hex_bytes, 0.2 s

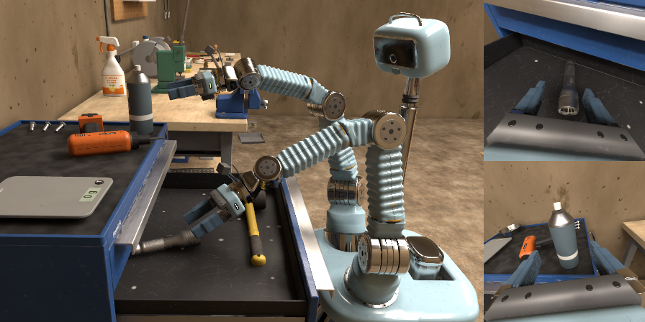R -195 243 1189, -96 21 -17, -17 0 98, 94. L -105 505 879, -81 48 -34, -34 9 94, 73. Camera 569, 1 36 93, 100 -2 0

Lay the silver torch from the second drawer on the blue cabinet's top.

8008008008008008000007858678EC80B7E87CA3C5
